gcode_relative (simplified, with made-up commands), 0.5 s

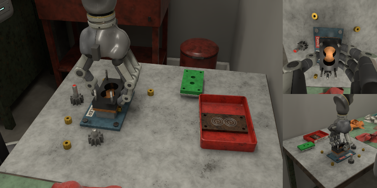R 504 22 65, 1 0 -100, 99 11 1, 52, tips 0 -40 175, 30 35 178, 0 35 178, -30 35 178. Base. Camera 780 -533 512, -26 75 -60, 95 31 -3

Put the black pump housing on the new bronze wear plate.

G91 G1 X0.2 Y0.1 Z-2.0 A0.0 B0.0 C0.0 S61.1
M100 (thumb) 0.0 -35.0 9.9
M100 (index) 0.0 22.0 4.2
M100 (middle) 0.0 22.9 4.4
M100 (ring) 0.0 23.0 4.4
